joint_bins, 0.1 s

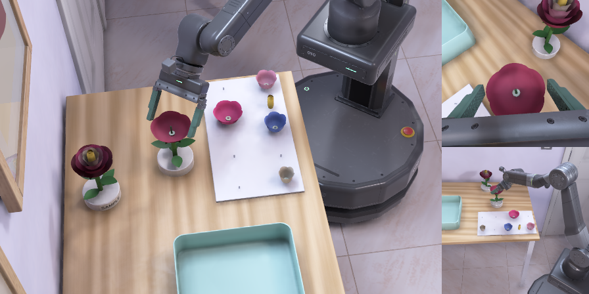R joints 9 41 69 15 31 157, 751 -144 151, 65 3 -76, 6 -100 1, 101. Torso joints 366. Camera 1585 596 1477, -50 -36 -79, -54 84 -4

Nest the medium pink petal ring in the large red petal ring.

128 125 127 126 131 130 235 128
